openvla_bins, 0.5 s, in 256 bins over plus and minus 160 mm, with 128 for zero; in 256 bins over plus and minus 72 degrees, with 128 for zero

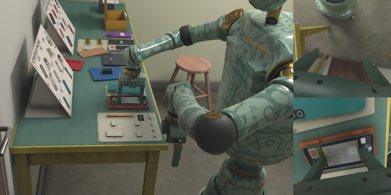R -72 5 1609, -10 87 49, 98 1 18, 83. L 82 173 1179, -9 86 50, 10 51 -85, 110. Base. Camera 859, 9 -86 -51

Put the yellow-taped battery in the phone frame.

129 126 128 128 128 128 201 128 128 128 128 128 128 255 128 128 128
